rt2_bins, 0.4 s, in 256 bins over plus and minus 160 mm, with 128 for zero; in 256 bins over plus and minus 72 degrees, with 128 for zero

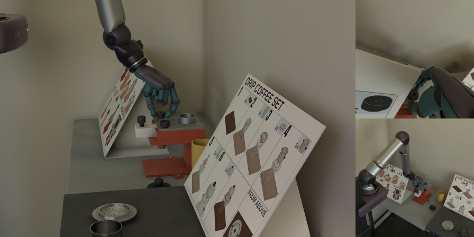R 531 -60 110, 0 0 -100, 96 -29 0, 26, tips 12 27 124, 24 67 125, 6 68 125, -10 43 56, -22 42 51. Base. Camera 475 -1520 509, 7 96 -28, 100 -7 -1

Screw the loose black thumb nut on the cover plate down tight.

0 128 129 127 129 128 191 176 130 127 128 128 128 128 128 127 128 128 128 131 128 126 132 128 128 128
